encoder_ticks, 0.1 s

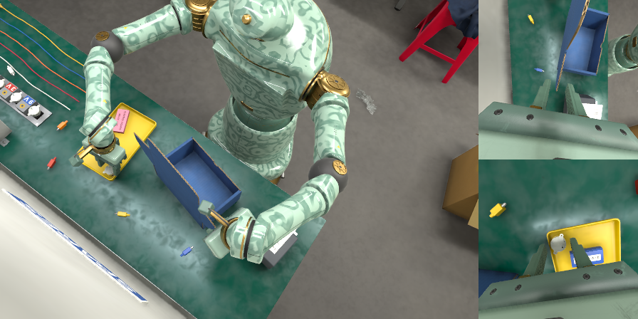R joints 107 27 -78 76 -139 113 3, 678 -156 45, 18 2 -98, 14 -99 1, 46. L joints 128 30 -81 48 -121 141 -128, 653 236 234, -7 -38 -92, -98 20 -1, 30. Torso joints 136. Base. Camera 808 323 1078, -36 -17 -92, -60 79 9
3268,2350,1159,2914,471,3330,2082,46,3509,2389,1130,2590,674,3648,590,30,136,0,0,2048

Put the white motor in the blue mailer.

3266,2349,1158,2912,470,3328,2082,46,3510,2389,1129,2589,674,3649,589,30,136,0,0,2048
